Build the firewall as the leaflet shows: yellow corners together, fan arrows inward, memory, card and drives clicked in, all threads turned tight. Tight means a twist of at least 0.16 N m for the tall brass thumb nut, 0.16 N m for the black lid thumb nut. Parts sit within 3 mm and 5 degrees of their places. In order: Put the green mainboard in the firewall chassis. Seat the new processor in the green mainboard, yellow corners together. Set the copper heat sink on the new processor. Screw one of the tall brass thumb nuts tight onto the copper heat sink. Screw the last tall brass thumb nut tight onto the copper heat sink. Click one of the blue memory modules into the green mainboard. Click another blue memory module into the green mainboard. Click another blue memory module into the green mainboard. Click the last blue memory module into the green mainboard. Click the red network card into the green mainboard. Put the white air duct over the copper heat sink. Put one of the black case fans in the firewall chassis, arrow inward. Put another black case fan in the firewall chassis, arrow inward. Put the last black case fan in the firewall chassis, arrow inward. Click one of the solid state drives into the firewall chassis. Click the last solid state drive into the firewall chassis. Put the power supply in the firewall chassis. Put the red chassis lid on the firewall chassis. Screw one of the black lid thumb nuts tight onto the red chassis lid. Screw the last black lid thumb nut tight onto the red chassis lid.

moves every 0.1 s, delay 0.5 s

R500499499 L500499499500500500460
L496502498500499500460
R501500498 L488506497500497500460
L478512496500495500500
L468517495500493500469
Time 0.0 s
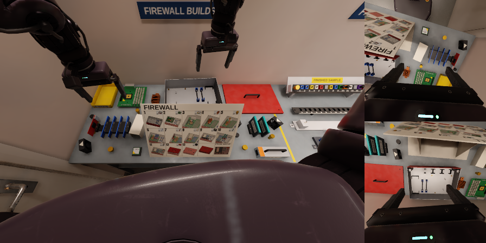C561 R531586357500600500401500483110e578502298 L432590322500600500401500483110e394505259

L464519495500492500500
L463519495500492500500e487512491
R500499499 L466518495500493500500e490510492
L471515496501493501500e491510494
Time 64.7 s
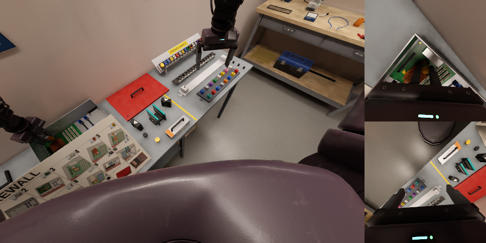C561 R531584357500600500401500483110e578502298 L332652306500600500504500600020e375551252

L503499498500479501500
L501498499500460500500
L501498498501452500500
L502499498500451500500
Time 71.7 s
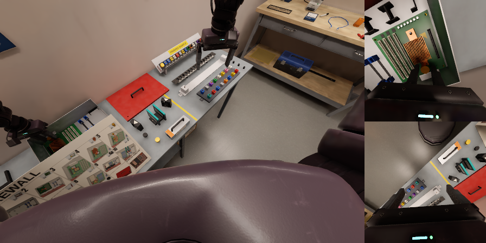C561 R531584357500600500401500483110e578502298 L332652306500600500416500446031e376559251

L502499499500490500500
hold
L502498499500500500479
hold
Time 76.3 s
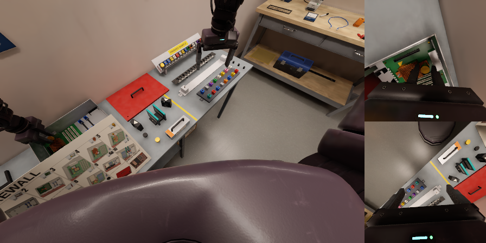C561 R531584357500600500401500483110e579502298 L332652306500600500447500585031e375554252

L502499498500450500500
L502498499501451500500
L502498499500451500500
L502498499500451500500
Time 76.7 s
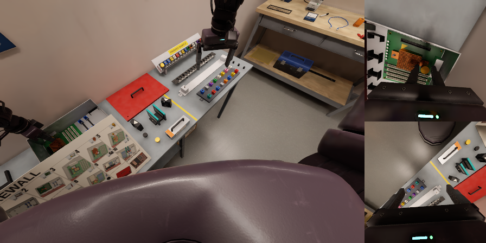C561 R531584357500600500401500483110e579502298 L332652306500600500404500527031e376557251

L502499498500451500500
L502499498500451500500
L502499498500454500500
L502499499500472501500
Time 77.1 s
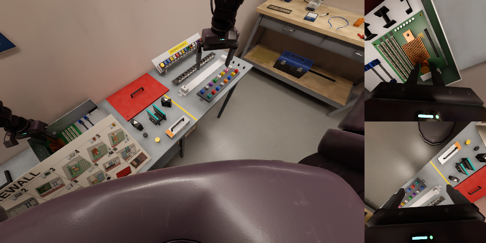C561 R531584357500600500401500483110e578502298 L332652306500600500411500454031e376558251

L502498499501490500500
hold
L502499498500500500479
hold
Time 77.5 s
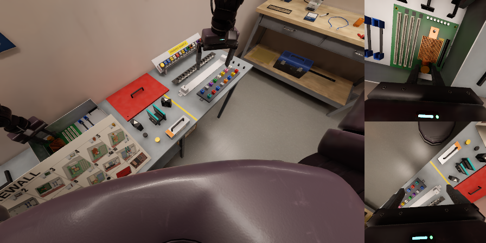C561 R531584357500600500401500483110e579502298 L332652306500600500466500406031e376561251

hold
hold
hold
hold
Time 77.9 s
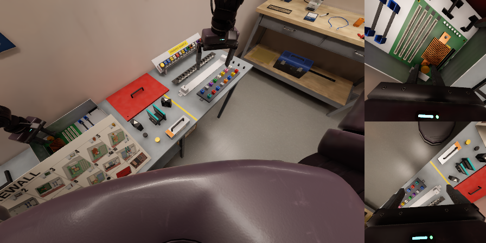C561 R531584357500600500401500483110e578502298 L332652306500600500483500401031e376561250

L502498499500504500500
L502498499500521500500e502495506
L502498499500539500500
L502498499500548500500
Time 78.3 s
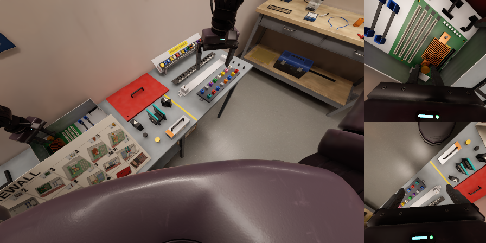C561 R531584357500600500401500483110e578502298 L332652306500600500483500402021e376561251

L502498499500549500500
L502498499500549500500
L502498498500549500500
L502498498500549500500
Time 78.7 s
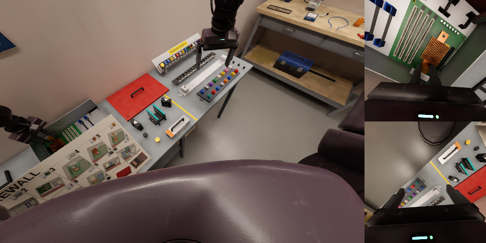C561 R531584357500600500401500483110e579502298 L332652306500600500461500408021e376559251

L502498498500550500500
L502498499500550500500
L502498499500549500500
L502498499500549500500e503493507
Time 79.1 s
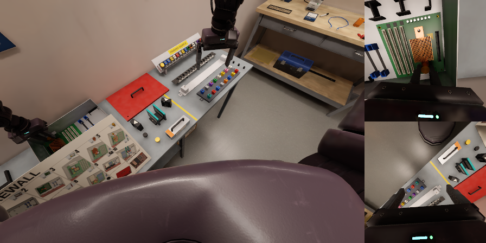C561 R531584357500600500401500483110e579502298 L332652306500600500409500458021e376557251

L502498499500549500500
L502498499500549500500
L502498499500549500500
L501498499500550500500
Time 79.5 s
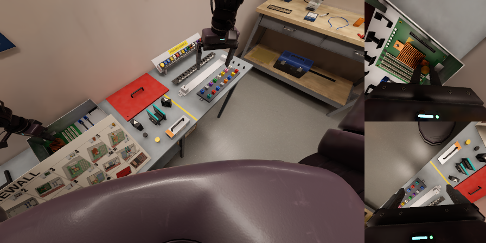C561 R531584357500600500401500483110e579502298 L332652306500600500403500523021e375556251

L501498499500546500500
L501498499500528501500
L501498499500510501500
hold
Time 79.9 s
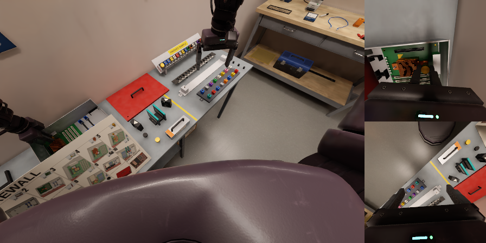C561 R531584357500600500401500483110e579502298 L332652306500600500452500588021e375553252

hold
L501498499500499500510
hold
hold
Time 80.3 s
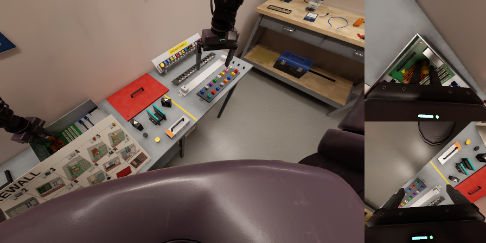C561 R531584357500600500401500483110e578502298 L332652306500600500503500600021e375552252

hold
L502498498
hold
L502499498500497501500
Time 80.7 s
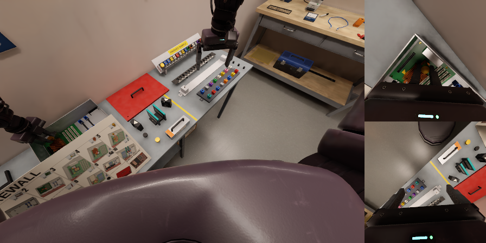C561 R531584357500600500401500483110e578502298 L332652306500600500504500600021e375552252

L502499498500480500500
L502499498500461500500
L501499499500452500500
L501499498500450500500
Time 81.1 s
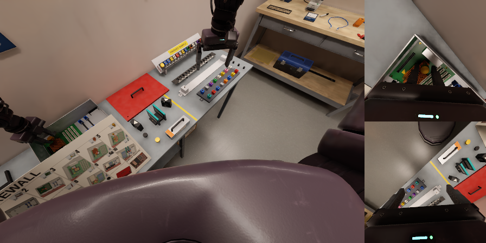C561 R531584357500600500401500483110e579502298 L332652306500600500504500600031e375552252

L502499499500451500500e503504505
L502498498500451500500
L502498499501451500500
L501499498500450500500
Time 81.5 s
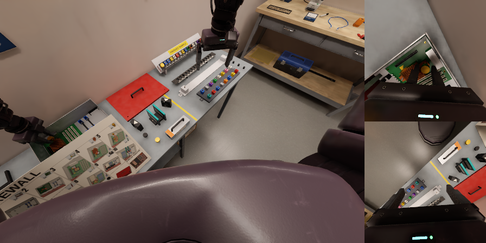C561 R531584357500600500401500483110e579502298 L332652306500600500465500594031e375554252

L502499499500451500500
L503498500500451500500
L502498498500451500500
L502499498500451500500
